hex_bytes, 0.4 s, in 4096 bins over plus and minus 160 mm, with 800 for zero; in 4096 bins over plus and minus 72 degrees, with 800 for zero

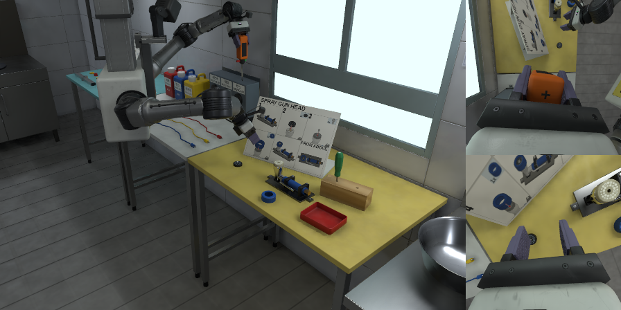R 79 715 1556, 49 85 20, 36 1 -93, 53. L 43 370 1872, 28 82 -51, -88 0 -48, 42. Base. Camera 884, 0 46 89, 100 1 0

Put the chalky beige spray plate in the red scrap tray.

9D6C8E97876E8058B85B6800800800800800800BA6800800800
